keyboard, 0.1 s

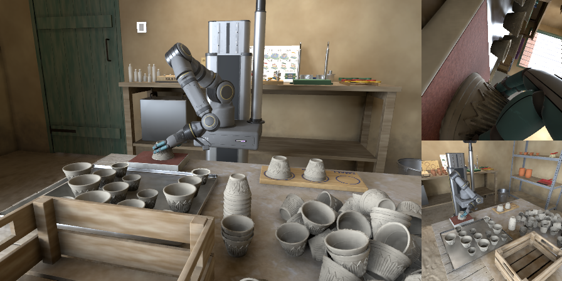R -184 316 1092, -63 54 56, -68 -2 -74, 63, tips 12 2 105, 17 79 107, 3 75 105. Base. Camera 379, 0 25 97, 100 0 0

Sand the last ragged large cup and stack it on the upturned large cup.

> a13 s3 x15
